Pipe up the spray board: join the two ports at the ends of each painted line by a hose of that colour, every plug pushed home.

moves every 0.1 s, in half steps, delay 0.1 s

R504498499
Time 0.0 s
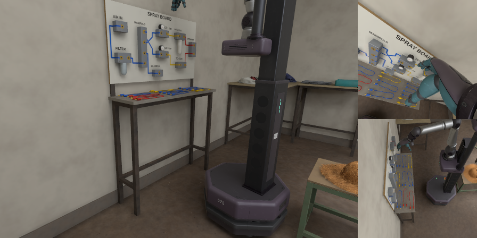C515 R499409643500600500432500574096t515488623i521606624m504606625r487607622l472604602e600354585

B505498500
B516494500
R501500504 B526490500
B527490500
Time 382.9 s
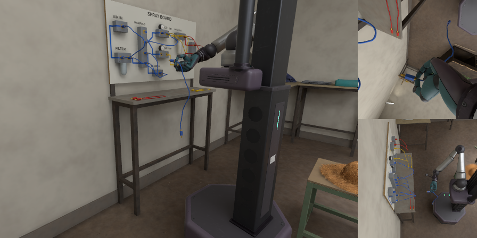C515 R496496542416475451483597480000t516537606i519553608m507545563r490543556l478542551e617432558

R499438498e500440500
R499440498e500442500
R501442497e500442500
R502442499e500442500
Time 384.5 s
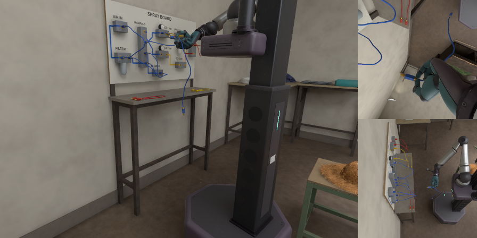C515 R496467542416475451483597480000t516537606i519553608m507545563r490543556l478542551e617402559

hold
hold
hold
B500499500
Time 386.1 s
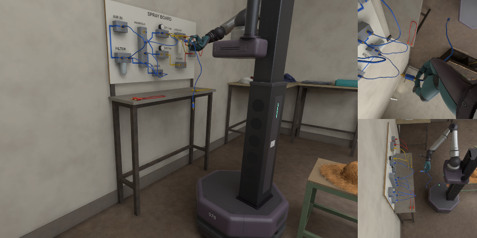C515 R517467592416475451483597480000t516537606i519553608m507545563r490543556l478542551e637402605

B525445500
B522451500
B518458500
B515466500
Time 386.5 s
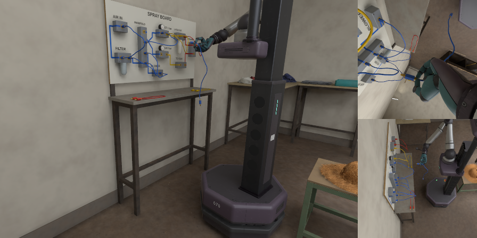C515 R527467616416475451483597480000t516537606i519553608m507545563r490543556l478542551e647402629

B511475500
B507485500
hold
hold
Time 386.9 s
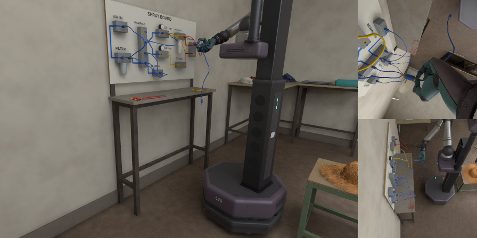C515 R531467625416475451483597480000t516537606i519553608m507545563r490543556l478542551e652402641

hold
hold
hold
hold
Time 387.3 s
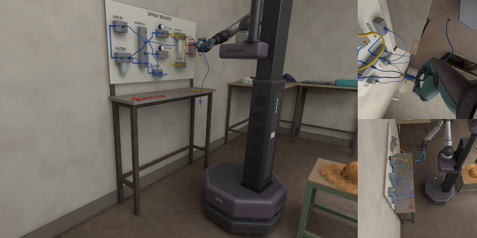C515 R530467624416475451483597480000t516537606i519553608m507545563r490543556l478542551e652402641

hold
hold
hold
hold
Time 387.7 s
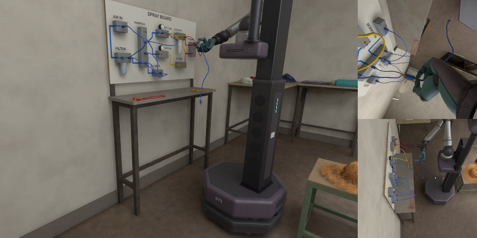C515 R531467625416475451483597480000t516537606i519553608m507545563r490543556l478542551e652402641

hold
hold
hold
hold
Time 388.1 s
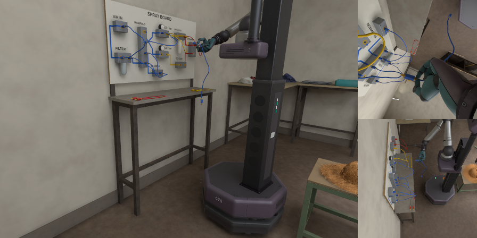C515 R531467625416475451483597480000t516537606i519553608m507545563r490543556l478542551e652402641

hold
hold
hold
hold
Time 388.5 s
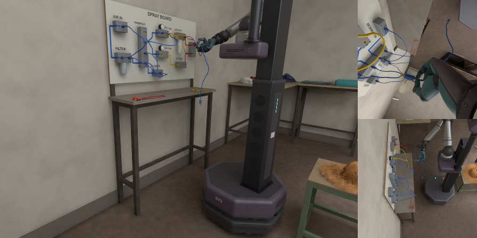C515 R531467625416475451483597480000t516537606i519553608m507545563r490543556l478542551e652402641

hold
hold
hold
hold
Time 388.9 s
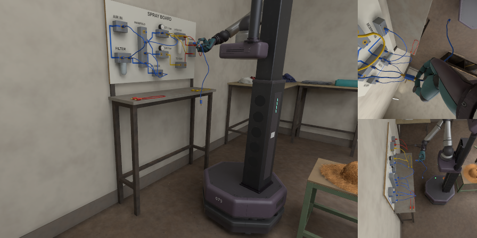C515 R531467625416475451483597480000t516537606i519553608m507545563r490543556l478542551e652402641

hold
hold
hold
hold
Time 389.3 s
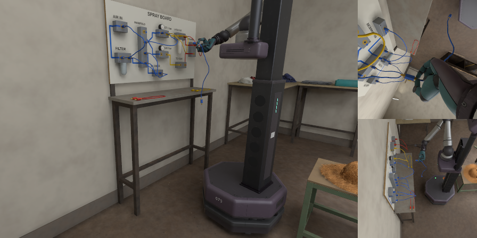C515 R531467625416475451483597480000t516537606i519553608m507545563r490543556l478542551e652402641

hold
hold
hold
hold
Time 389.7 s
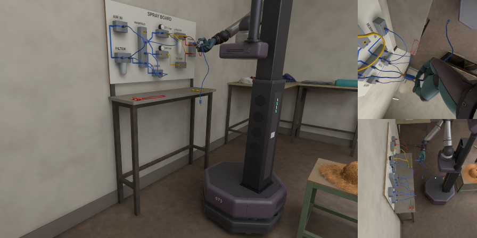C515 R531467625416475451483597480000t516537606i519553608m507545563r490543556l478542551e652402641

hold
hold
hold
hold
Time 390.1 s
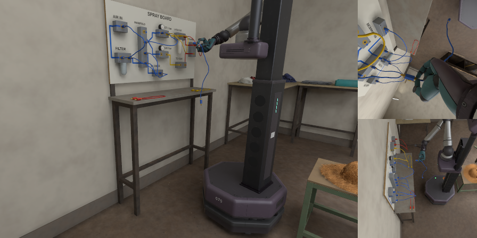C515 R531467625416475451483597480000t516537606i519553608m507545563r490543556l478542551e652402641

hold
R503500509497500499500
R502506518493500498500
R482526517484502497500
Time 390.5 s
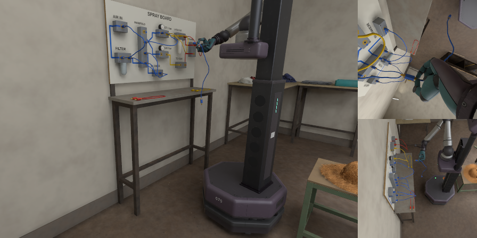C515 R531467625416475451483597480000t516537606i519553608m507545563r490543556l478542551e652402641

R454552507476506498500
R425574498469510502500
R406586490468512505500
R393590490467514507500t501506498i501494497
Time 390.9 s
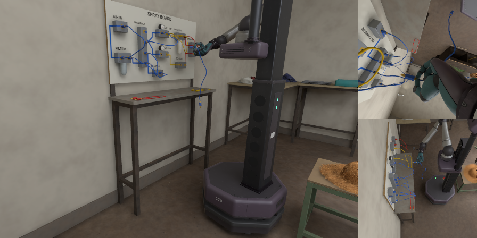C515 R524475627415469458482593468000t516537606i519553608m507545563r490543556l478542551e647410649

R385588491468512507500t502507497i502493496
R379578499471512508500t502508496i502492495
R373562512476508510500i502491495m500500499
R374536533484504510500t501509495i500490494e398608535
